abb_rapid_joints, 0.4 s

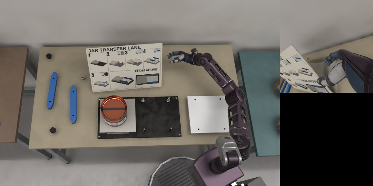R joints 60 40 -43 68 87 -50 73, 677 -175 161, 23 94 -26, 81 -33 -49, 43, tips 12 11 105, 20 67 105, 5 67 105, -9 34 55, -18 33 50. Torso joints 655. Base. Camera 74 391 1608, 32 -20 -93, -47 -88 3
MoveAbsJ [60.0,40.3,-43.0,67.9,86.8,-50.1,73.0], vmax, fine, tool0;
g_MoveTo 43.5;
Set_thumb [12.4,11.3,104.7];
Set_index [20.0,67.2,105.5];
Set_middle [5.2,67.4,105.2];
Set_ring [-8.8,33.7,55.4];
Set_little [-18.1,32.8,49.9];
Set_torso [654.9];
Set_base [0.0,0.0,0.0];

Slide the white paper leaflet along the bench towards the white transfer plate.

MoveAbsJ [60.4,38.9,-43.8,67.8,85.2,-49.5,74.4], vmax, fine, tool0;
g_MoveTo 43.7;
Set_thumb [12.6,11.4,104.7];
Set_index [20.0,66.7,105.5];
Set_middle [5.2,68.0,104.9];
Set_ring [-8.2,33.8,55.5];
Set_little [-17.5,32.8,49.1];
